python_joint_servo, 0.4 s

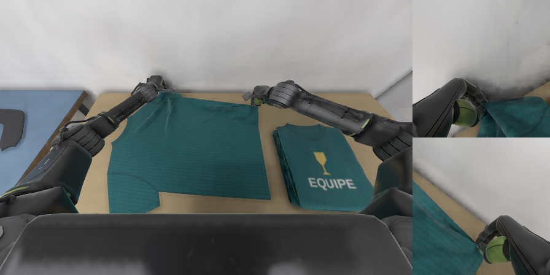R joints 68 53 -78 108 34 -64 65, 562 -220 91, 18 -1 -98, 98 0 18, 0, tips 15 50 120, 19 59 126, 3 57 126, -12 51 122, -28 53 109. L joints 59 29 -66 59 8 -34 63, 742 247 36, 46 4 -89, -88 -6 -47, 0, tips 13 -49 121, 24 -54 125, 4 -57 126, -12 -50 122, -27 -53 110. Torso joints 392. Base. Head 0 57. Camera 93 0 547, 54 0 -84, 0 -100 0
right.servo_j([1.182, 0.918, -1.354, 1.888, 0.585, -1.117, 1.131])
right.gripper.move(0.000)
right.move_thumb(0.015, 0.050, 0.120)
right.move_index(0.019, 0.059, 0.126)
right.move_middle(0.003, 0.057, 0.126)
right.move_ring(-0.012, 0.051, 0.122)
right.move_little(-0.028, 0.053, 0.109)
left.servo_j([1.022, 0.513, -1.144, 1.037, 0.145, -0.587, 1.096])
left.gripper.move(0.000)
left.move_thumb(0.013, -0.049, 0.121)
left.move_index(0.024, -0.054, 0.125)
left.move_middle(0.004, -0.057, 0.126)
left.move_ring(-0.012, -0.050, 0.122)
left.move_little(-0.027, -0.053, 0.110)
torso.move(0.392)
base.move(0.000, 0.000, 0.000)
head.move(0.001, 1.001)

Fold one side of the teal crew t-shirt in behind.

right.move_thumb(0.021, 0.076, 0.104)
right.move_index(0.019, 0.036, 0.115)
right.move_middle(0.005, 0.045, 0.120)
left.servo_j([1.054, 0.545, -1.148, 1.068, 0.210, -0.605, 1.049])
left.move_thumb(0.020, -0.075, 0.104)
left.move_index(0.020, -0.036, 0.115)
left.move_middle(0.004, -0.046, 0.120)
left.move_ring(-0.012, -0.051, 0.122)
head.move(-0.001, 1.001)
